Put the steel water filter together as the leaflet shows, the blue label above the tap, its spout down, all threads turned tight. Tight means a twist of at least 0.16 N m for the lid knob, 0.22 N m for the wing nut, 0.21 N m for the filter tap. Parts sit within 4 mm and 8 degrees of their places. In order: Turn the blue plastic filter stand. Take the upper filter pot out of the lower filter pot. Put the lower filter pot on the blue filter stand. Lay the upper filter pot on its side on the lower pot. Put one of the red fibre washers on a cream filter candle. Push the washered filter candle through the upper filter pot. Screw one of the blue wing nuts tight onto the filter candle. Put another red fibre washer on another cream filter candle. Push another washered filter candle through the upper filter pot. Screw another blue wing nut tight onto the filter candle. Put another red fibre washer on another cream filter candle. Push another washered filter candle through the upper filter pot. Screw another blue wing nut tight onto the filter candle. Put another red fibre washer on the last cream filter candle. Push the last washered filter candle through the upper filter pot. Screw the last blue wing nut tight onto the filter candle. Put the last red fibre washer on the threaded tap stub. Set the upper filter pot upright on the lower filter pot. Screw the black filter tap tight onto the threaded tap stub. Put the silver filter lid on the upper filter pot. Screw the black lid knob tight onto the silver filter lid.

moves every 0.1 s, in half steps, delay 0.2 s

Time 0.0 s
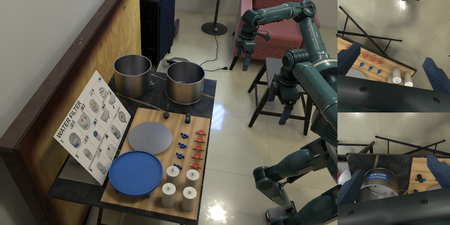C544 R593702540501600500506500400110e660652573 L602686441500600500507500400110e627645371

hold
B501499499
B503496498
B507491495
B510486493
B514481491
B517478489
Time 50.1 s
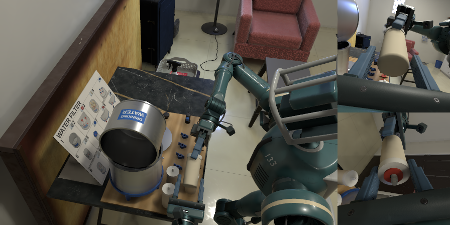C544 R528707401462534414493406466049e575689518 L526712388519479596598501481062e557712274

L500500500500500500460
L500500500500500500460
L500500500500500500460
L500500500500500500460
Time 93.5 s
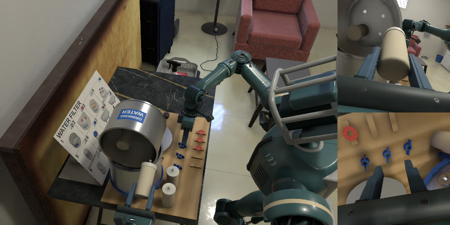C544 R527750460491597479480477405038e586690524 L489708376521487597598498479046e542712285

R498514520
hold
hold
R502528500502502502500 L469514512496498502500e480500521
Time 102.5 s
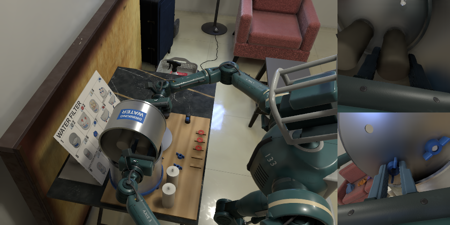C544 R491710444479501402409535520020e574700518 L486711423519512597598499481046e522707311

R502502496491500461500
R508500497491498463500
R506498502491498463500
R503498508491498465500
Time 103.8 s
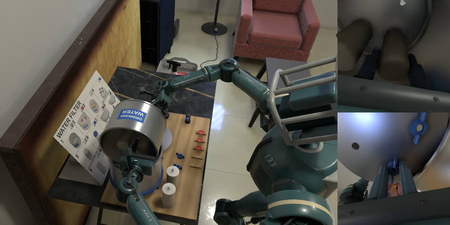C544 R491711445480500402441580512020e574696518 L487712424520512597598499480046e522708311

R500500498491498461500
R500500498
hold
hold
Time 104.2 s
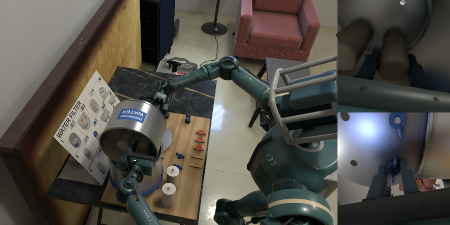C544 R491711445481500402476597505029e573693517 L487712423519512597598499481046e522708311

hold
R500498502500500500510
R504492506500502500500
R511484511
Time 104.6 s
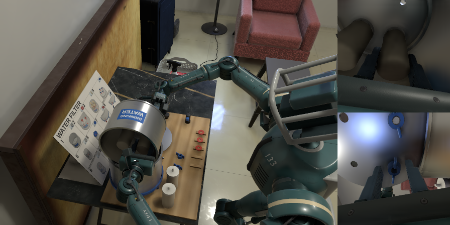C544 R491711444481500402477597504040e573693517 L487712423519512597598499481046e522708311

R524490506498502502500
R530498496
R533494493500500502500
R529484492
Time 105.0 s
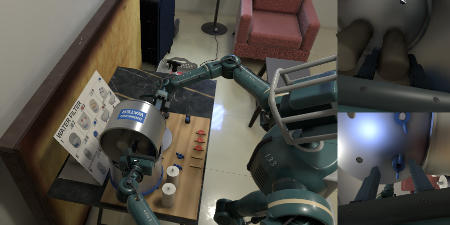C544 R494709446480499402477597504050e576693519 L487712424519512597598499481046e522708311

R521474494502500504500
R512468497
R502466500
R492464503500500502500
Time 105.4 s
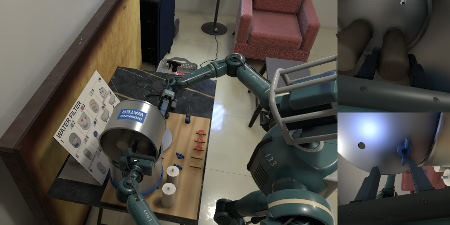C544 R499706444480499402475597504050e581692522 L487712424519512597598499481046e522708311

R480472504500500504500
R469482506
R465490507500500502500e471490484
R463494509
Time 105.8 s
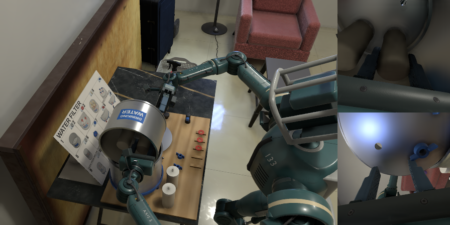C544 R498699445480499402473596505050e580690521 L486711424519512598598499481046e522708311

R465502507502500504500
R471516506
R480528504
R488534503500502502500
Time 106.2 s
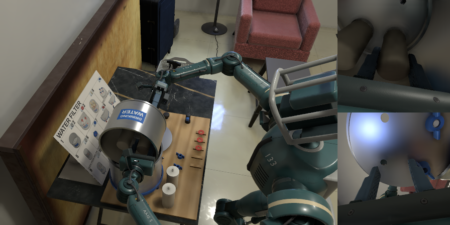C544 R491698446480499402472596505050e574688518 L487712423519513597598499481046e522708311

R498536500500502504500
R508534497
R521528494502500502500
R531522492
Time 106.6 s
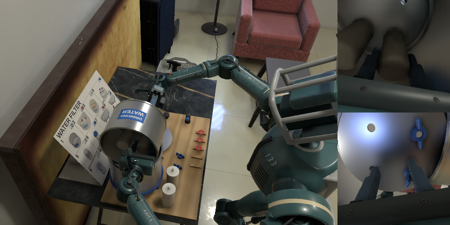C544 R488704447480499402470595505049e572692516 L487712423519513597598499481046e522707311

R535516491502500502500
R539512489
R537498491500498502500
R531484494500498502500
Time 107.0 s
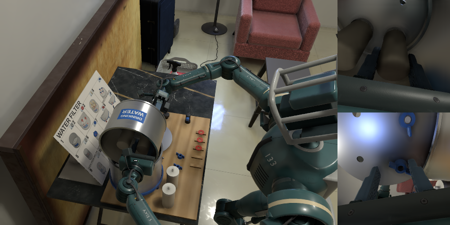C544 R493709446479499402469595506050e576694519 L487712424520513597598499480046e522708311

R525472494502500504500e519484510
R516466495e517478507
R506464498
R494466502500498502500
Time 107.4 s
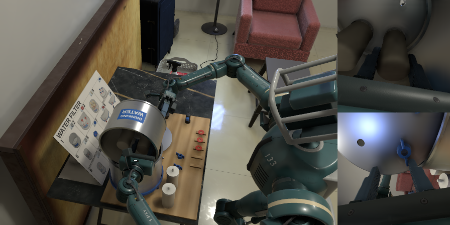C544 R500707444479499402467594506051e581693522 L487711424520512597598499480046e522708311

R480472504
R471480506500500502500 L502498500500500500500
R465484507 L502500500
R465488509500500504500
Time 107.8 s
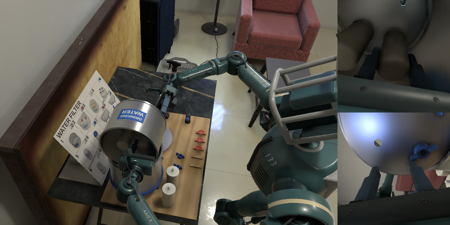C544 R499700444480499402466594506050e580690522 L486711423519512598598499481046e522708311

R465500509
R471514506500502504500
R478526504
R484534503502500502500
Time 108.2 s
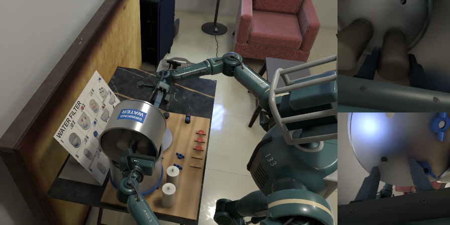C544 R492698446480499402464593506050e575690518 L487712423519512597598498481046e522708311

R494536500502500502500
R504534498
R506522498
hold
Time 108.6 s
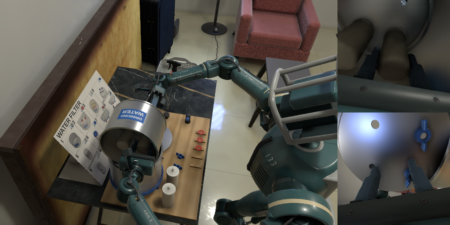C544 R488704446480499402462592507049e572693517 L487712423518513597598498482046e522707311

hold
hold
R514508495500500502500e508494505
R529514492e517496511
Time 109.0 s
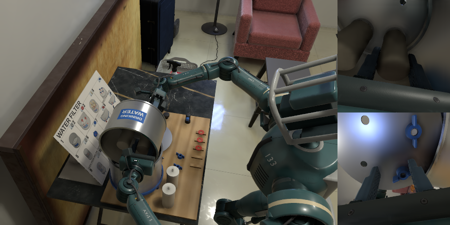C544 R489707446480499402462592507050e572694517 L487712424519513597598499481046e522708311

R537516491502498502500e527502516
R537512491502498502500
R535502491
R531490492500500502500
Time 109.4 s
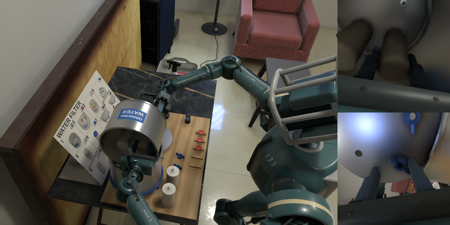C544 R494709445480499402460591508050e575694519 L487711424520512597598498480046e522708311

R527476494
R518468495500500502500
R508464499500500502500
R496464502500500504500
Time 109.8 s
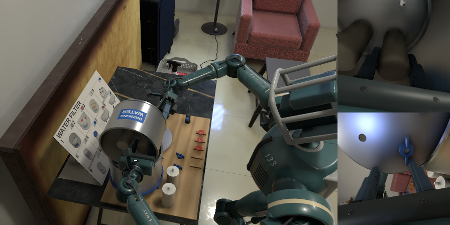C544 R500707443479499402459591508051e581693522 L487711424520512597598498480046e522708311

R484470503
R473478506502500502500
R467482507
R465486507500500504500
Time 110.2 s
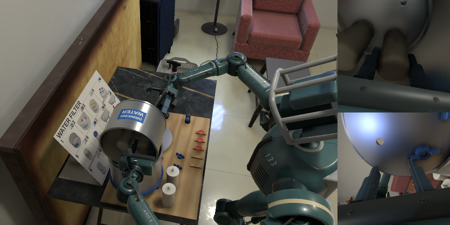C544 R499700444480499402458590508050e581691522 L486711423518512598598499482046e523708311

R467498507
R469512506500500502500
R473524506e477504486
R482532505502502502500
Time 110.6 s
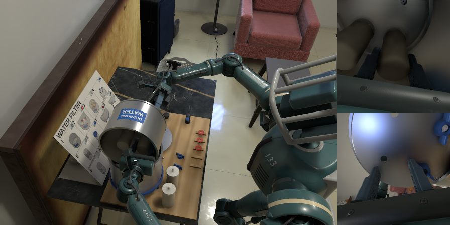C544 R492698445480499402456589508050e576691519 L487712424519513597598498481046e522708311

R494534502502500504500
R504536498
R514532495
R527526494502502502500
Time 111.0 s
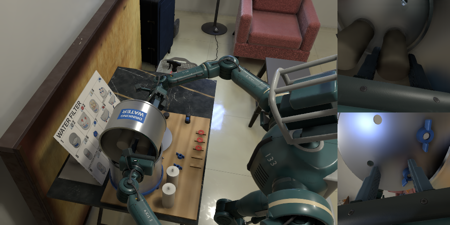C544 R489704445480499402454588508049e572692517 L487712424518513597598499482046e523707311

R533520493
R537516491502500502500
R535504491500498502500
R533490493500498502500
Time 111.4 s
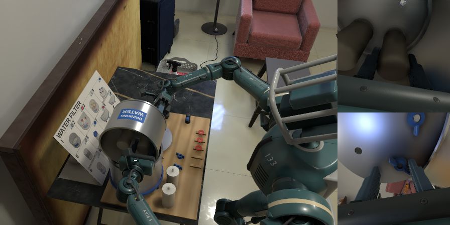C544 R494710444479499402453588509050e576695519 L487712424520513597598498480046e522707311

R529478492500500502500
R523470494500500504500
R512466497
R500464500502498502500
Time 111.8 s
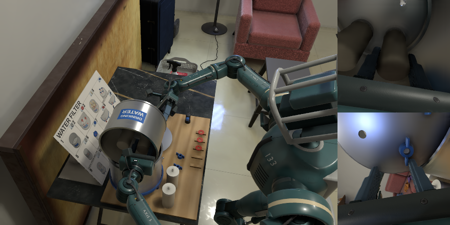C544 R501707443479499402452587510051e581695522 L487711424520512597598498480046e522708311

R486468505e492480495
R475476506500500502500e483486491
R469480508500500504500e479492488
R467484507e475492486
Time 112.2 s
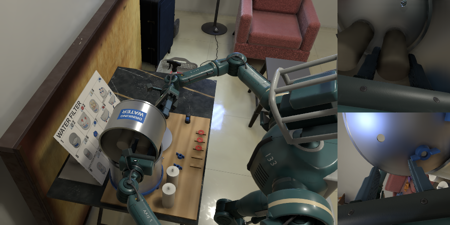C544 R500701443480500402450586510050e582692522 L487711424518512598598499482046e523708311

R465490507
R467508505500500502500
R471522506500502504500
R480530504
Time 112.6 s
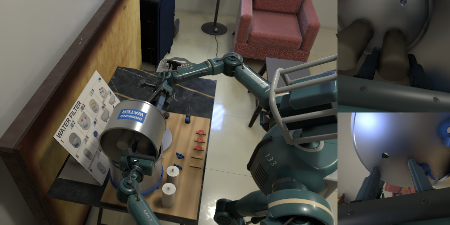C544 R493698444480499402449585510050e576690519 L487712424519513597598499481046e522708311

R490536501
R500538498502500502500
R512536495
R523528494503500508497
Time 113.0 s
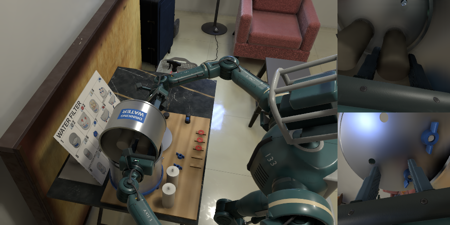C544 R489704445480499402447584510049e573693517 L487712424519513597598499481046e522707311

R515522493511500541500
R505516492518500576496
R496514494521502592500e496520498
R494508496521502590500e498518498
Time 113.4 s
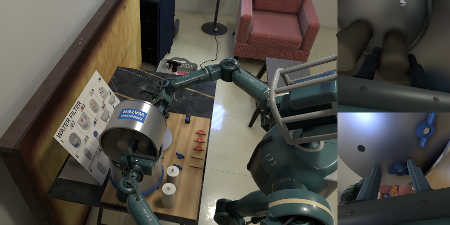C544 R492709444480499402431571514042e574696518 L487711424520513597598499480046e522707311

R494504498513500559500
hold
R500500500502500502500
hold
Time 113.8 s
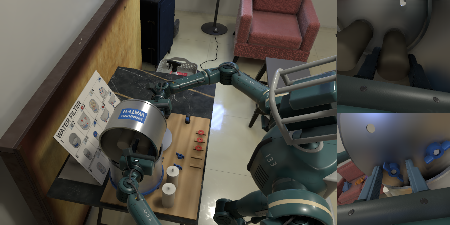C544 R491711443480499402405525520042e574701518 L487711424520513597598499480046e522708311

hold
R502504500498500500500
R502506500498500500460
R502504500498500500460
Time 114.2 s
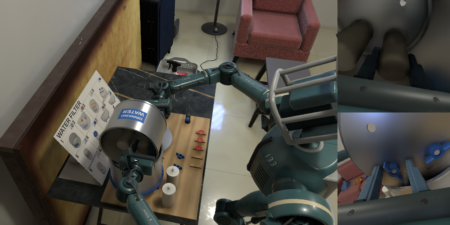C544 R491711443479500402405525520042e574701518 L487711424520513597598499480046e522708311

R500500500500500500461
hold
hold
hold
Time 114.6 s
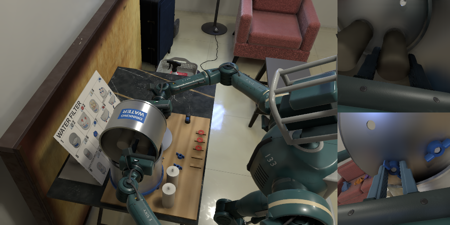C544 R491711443479499402405525520022e574702518 L487711424520513597598499480046e522708311

R500500500498500494500
R500500500493500465500
R500500500485500433500
R500500500481500416500
R500500500481500414500e498478500
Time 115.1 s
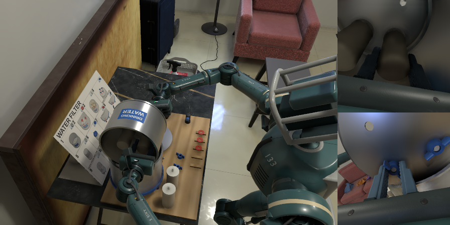C544 R491711443479499402408535519021e574701518 L487711424520513597598498480046e522708311

R500500500481498414500
R500500500481498412500e494474498
R500500500481498412500
R500500500481500412500
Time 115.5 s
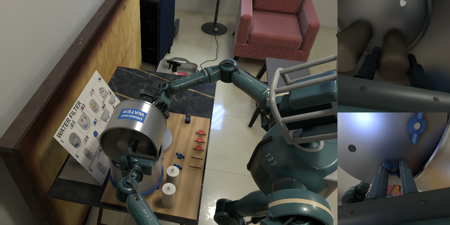C544 R491711443479499402446584511021e574697518 L487711424520513597598499480046e522707311

R500500498481500414500e496476496
R500498498479500412500 Le500500496
R500498498479498412500
R500498498481498416500
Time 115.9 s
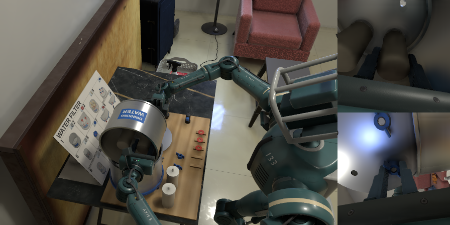C544 R491712443479499402506600498021e573692517 L487711424520513597598499480046e522707311

R500500498486500445500
R500500498494500475500
hold
hold
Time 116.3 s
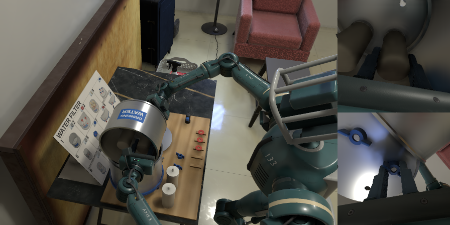C544 R491711443479499402555583488021e572688516 L487711424520512597598498480046e522707311

R500500498498500494521 L498502498500498502510
L498502498500498502506
hold
hold
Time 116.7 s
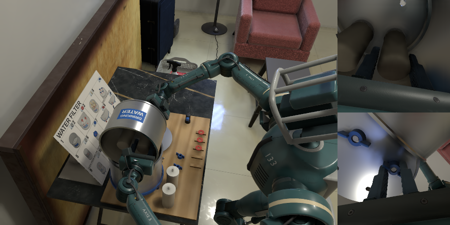C544 R492711443479499402557581487026e572688516 L487711423520513597598498481054e522707311

hold
hold
R505500516502500502500 L497500488
R512502547504500504500 L493500463
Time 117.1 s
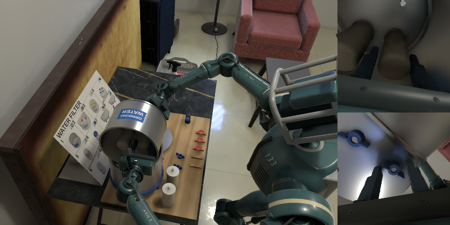C544 R492711443479499402558580487042e572688516 L487711423519513597598498481052e522707311

R521510558514500521500 L487500435
R531524545532500549500 L481500414
R536534525547498568500 L488500403502500500500
R539538515554494577500e548486522 L504502402508500499500
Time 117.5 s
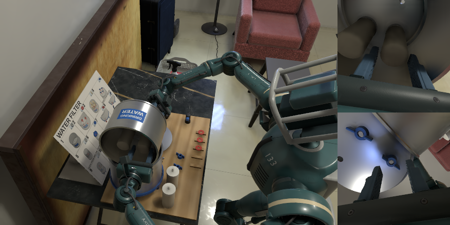C544 R495713452479504402549587493042e576688519 L485711414519513597598498481052e525707306

R537538511558488579500e545482518 L533504414516500497503
R537540509558484577500 L562510433522500496500
R537540511558478573500 L583512446527502494500e568524433
R539538511559472571500 L588510453529502494500
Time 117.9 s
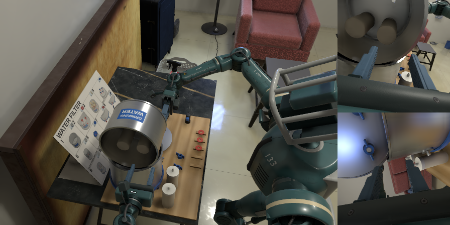C544 R503721455475529407494595531042e586686524 L489712394518504598598499482055e533709293

R537538511561466569500 L588510453529500494504
R537538511559462565500 L588512451529500494500
R539538513559458561500 L588512451528500496503
R539538513562454559500e528490504 L590512451530500496500
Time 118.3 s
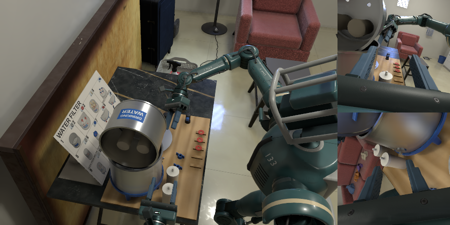C544 R511729457472552419441558557042e594685527 L507714384518484597598499482059e548714280

R539538515562450555500e522488502 L569508463524500496500
R539536515560444551500 L534504481
R539536515559440545500
R537536515559438539500
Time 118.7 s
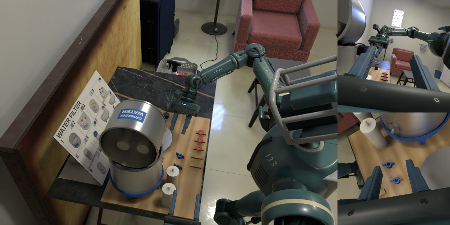C544 R519737460471572437409500542042e601683528 L523716376517466593598500482062e562713272

R539536515561434535500e504504500
R539534515560430531500
R539534515558428525500
R539534515559426521500
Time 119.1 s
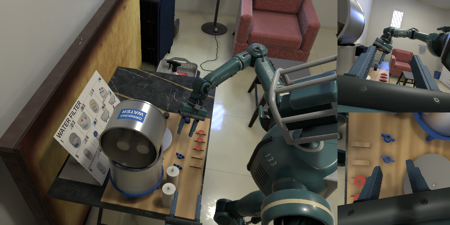C544 R527745464473587458407465488042e603684528 L524716376517466592598500482062e562713272

R541532515557424515500
R541532515556424508500
R539532515554422504500
R539532515554420498500e470500496
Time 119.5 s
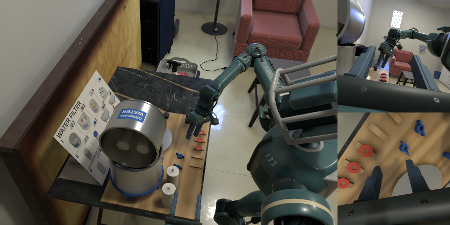C544 R536751467476595482437471428042e602683528 L524716376517466592598500482062e562713272

R531524513542438497500e474512496
R515510507520470498500
hold
hold
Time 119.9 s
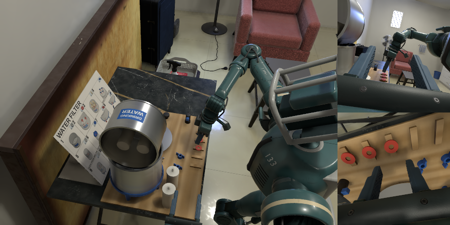C544 R543757470479598504480499402042e597684527 L523716376517466592598500482062e562713272

hold
R504530494
R509556491
R509558493498500498500
R502544498
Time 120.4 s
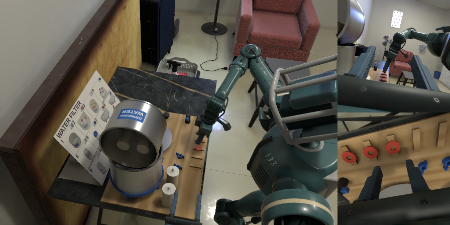C544 R543759470479598504481500402042e596685527 L524716376517466592598500482062e562713272

R500534500e494526500
R500528498e498528502
R500518500e498516500
hold
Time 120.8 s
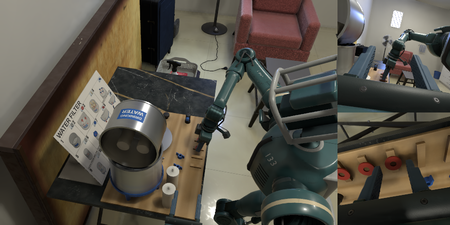C544 R544769469480598504481500402042e593689527 L524716376517466592598500482062e562713272

hold
R502500500500500500460
R502500500500500500460
R500500500500500500461
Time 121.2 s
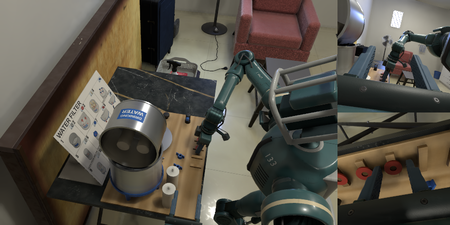C544 R544772469480598504481500402042e593691527 L524716376517466592598500482062e562713272

hold
hold
hold
R497458492
